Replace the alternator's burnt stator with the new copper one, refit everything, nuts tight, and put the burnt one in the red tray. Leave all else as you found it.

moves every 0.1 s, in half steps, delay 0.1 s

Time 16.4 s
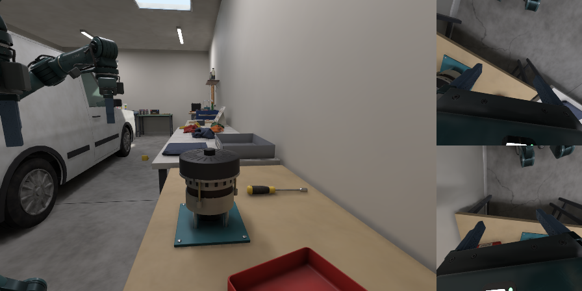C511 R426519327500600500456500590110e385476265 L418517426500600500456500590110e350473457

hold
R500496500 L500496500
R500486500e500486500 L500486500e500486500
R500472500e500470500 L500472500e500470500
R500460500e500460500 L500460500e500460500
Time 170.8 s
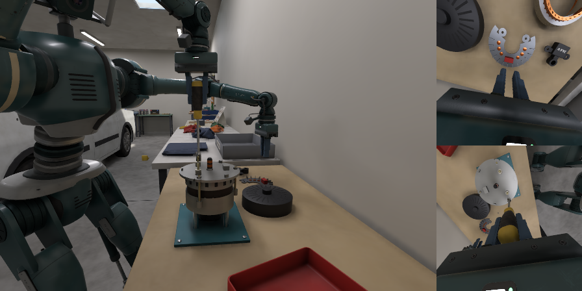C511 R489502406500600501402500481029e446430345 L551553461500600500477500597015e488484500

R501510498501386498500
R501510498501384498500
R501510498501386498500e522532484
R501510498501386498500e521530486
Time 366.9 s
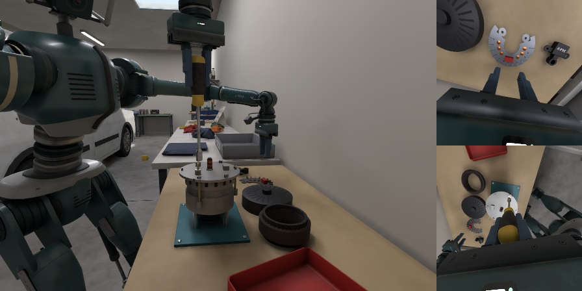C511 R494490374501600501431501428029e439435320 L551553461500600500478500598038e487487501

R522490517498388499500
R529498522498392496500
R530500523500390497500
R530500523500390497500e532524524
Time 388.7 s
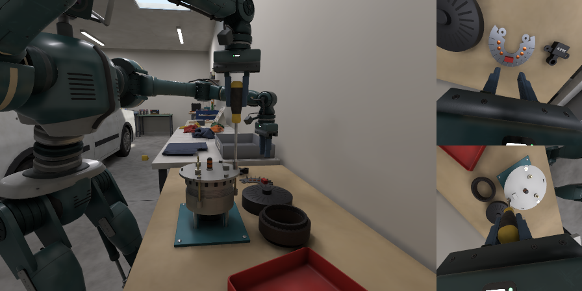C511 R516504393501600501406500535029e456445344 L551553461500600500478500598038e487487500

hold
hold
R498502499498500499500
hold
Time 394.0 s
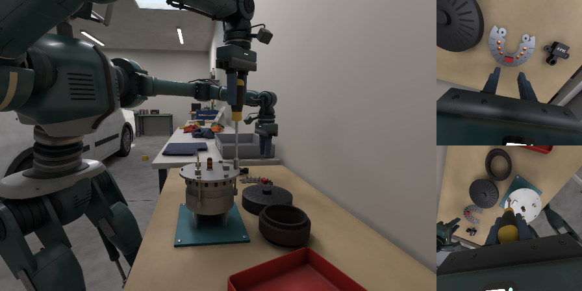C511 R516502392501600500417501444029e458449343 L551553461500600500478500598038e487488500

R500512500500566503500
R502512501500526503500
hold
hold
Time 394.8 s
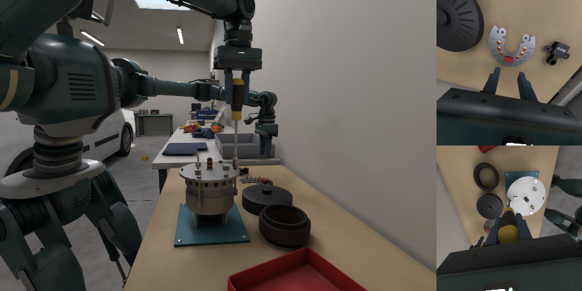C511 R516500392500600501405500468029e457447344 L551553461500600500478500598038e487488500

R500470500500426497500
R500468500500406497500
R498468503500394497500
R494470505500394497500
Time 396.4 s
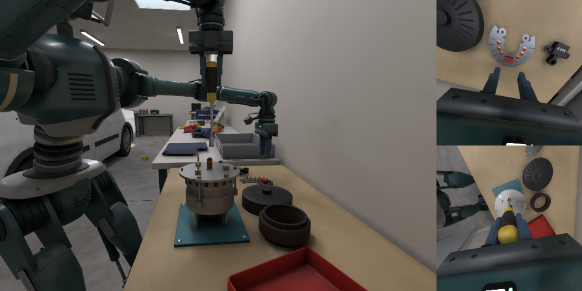C511 R497490404501600500596499529029e459452340 L551553461500600500478500598038e487488500

R469500521500394500500
R467500520501392498500e499496502
R470502517501394498500e496488502
R474506515498392499500e500500503
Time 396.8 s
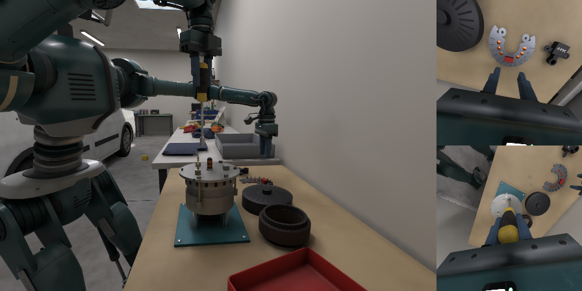C511 R491490408501600501554499584029e459452340 L551553461500600500478500598038e487488500

R480512513498394499500e508516503
R486520509498392499500e506512499
R491526506500396500500e502508497
R496530502500404500500e505516496
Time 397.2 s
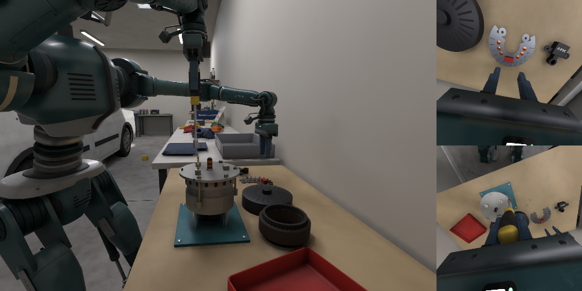C511 R487494410501600500469500595029e460455341 L551553461500600500478500598038e487488500

R500526500500426500500e507520498
R500516500500450500500
R500508500500474500500
hold
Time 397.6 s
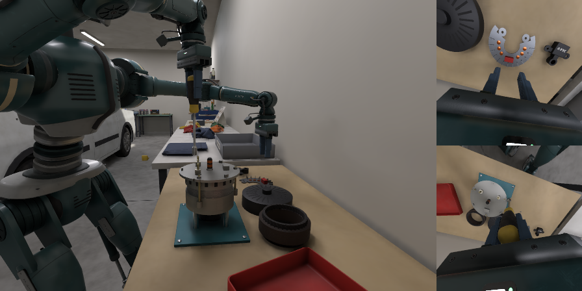C511 R487498410500600500434500576029e461458340 L551553461500600500478500598038e487488500

R500500500500498500500
hold
hold
R512504484
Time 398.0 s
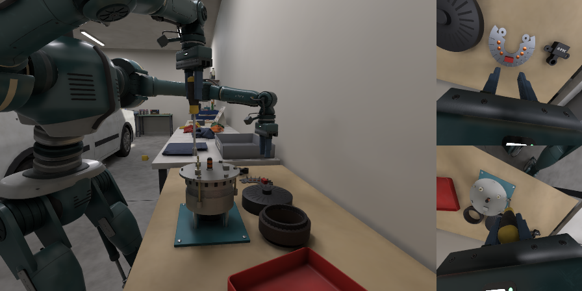C511 R487498410500600500433500574029e461458340 L551553461500600500478500598038e487488500

R520508470
R516512475
R506512492
R502512501500500497500
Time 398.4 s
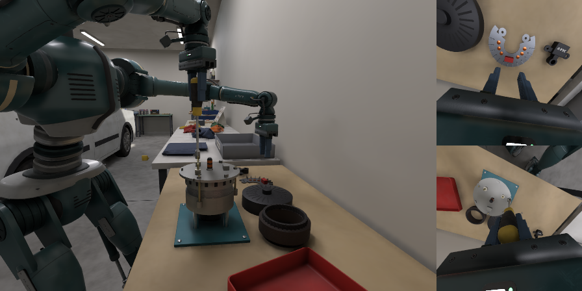C511 R490501406500600500433500574029e461460337 L551553461500600500478500598038e487488500

R499514502
hold
hold
hold
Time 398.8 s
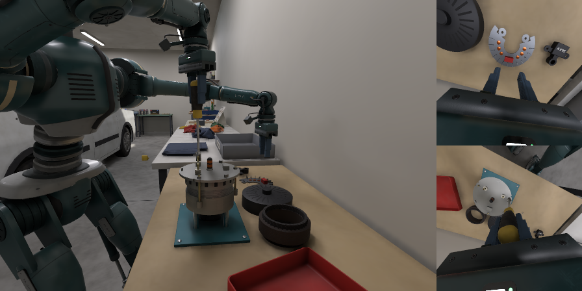C511 R489501406502600500433501574029e461460337 L551553461500600500478500598038e487488500

R501510498499548502500
R501510498500594503500
R501510498500612503500
R500510500499616502500
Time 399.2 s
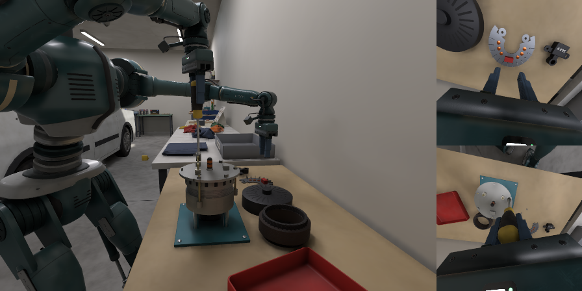C511 R490501406501600500481500598029e460458337 L551553461500600500478500598038e487488500

R500510500499616502500e493478502
R498510499500614503500e492478501
R498510499500616503500e493482500
R500510500500616503500e493482502
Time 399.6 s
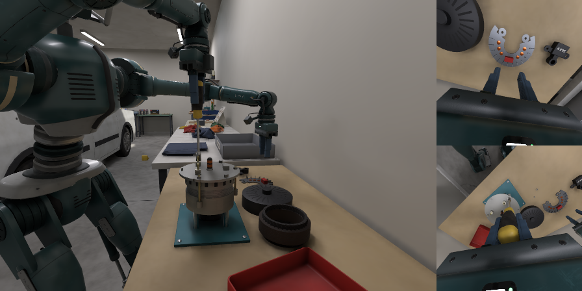C511 R490502406501600499561500579029e459454337 L551553461500600500478500598038e487488500

R499510502500616503500
R499510502500616503500
R499510502499614502500
R500510500500614503500
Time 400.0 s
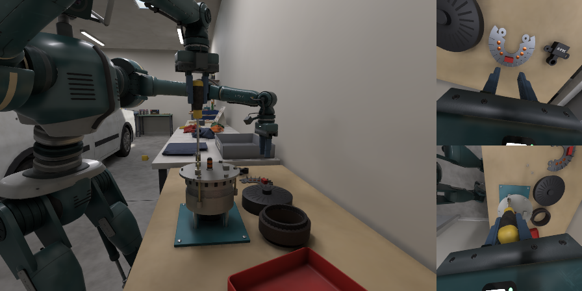C511 R490502406500600499599500517029e457449338 L551553461500600500478500598038e487488500

R500510500500614503500
R500510500502616501500e486474505
R499510502500614500500e484470508
R499510502499616502500e484472508
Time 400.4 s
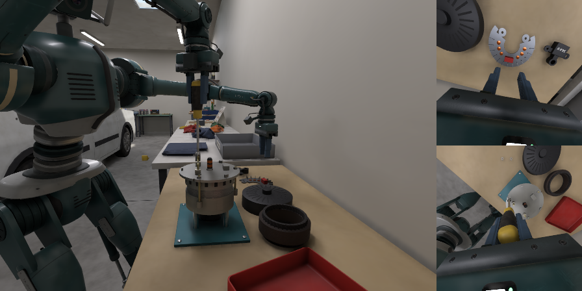C511 R489502406499600500579500438029e454443339 L551553461500600500478500598038e487488500

R500510500499616502500e484472511
R500510500500614503500e483472510
R500510500499614502500
R500510500499614502500
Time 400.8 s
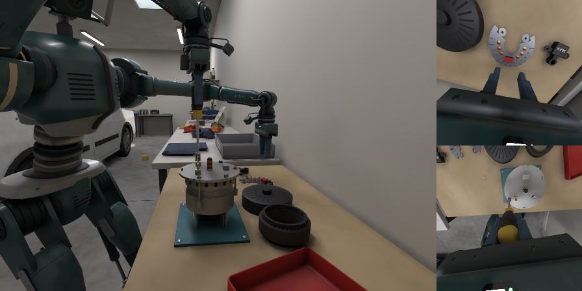C511 R489502406499600501495501400029e450437341 L551553461500600500478500598038e487488500

R500510500499614502500
R500510500499616502500
R500510500499616502500
R500510500499614502500
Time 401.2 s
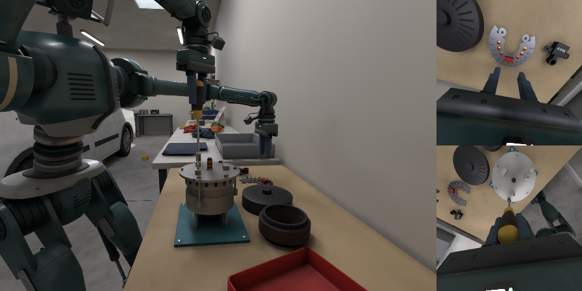C511 R489502406500600501429501429029e445431345 L551553461500600500478500598038e487488500

R500510500500616503500e473468535
R500508500500608503500
R499500502500568503500
R499494502500518503500
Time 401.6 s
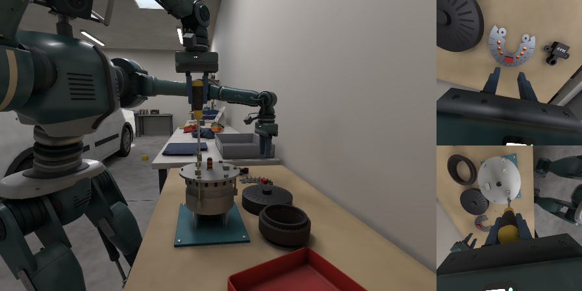C511 R489502406501600501400501503029e440425351 L551553461500600500478500598038e487488500

R500492500500458500500
R500492500500412497500
R498498499501392498500
R500500500500388500500
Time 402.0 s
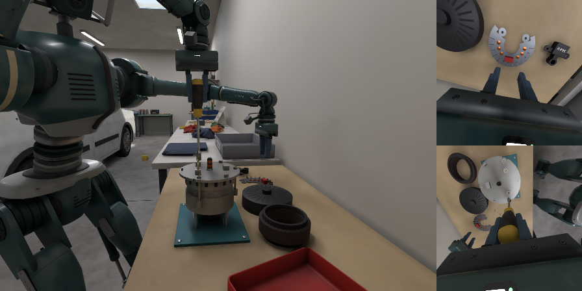C511 R489501406501600501408501462029e444429346 L551553461500600500478500598038e487488500

R500500500498388499500
R500500500500388497500
R499500502501386498500e520528483
R500502500501388498500
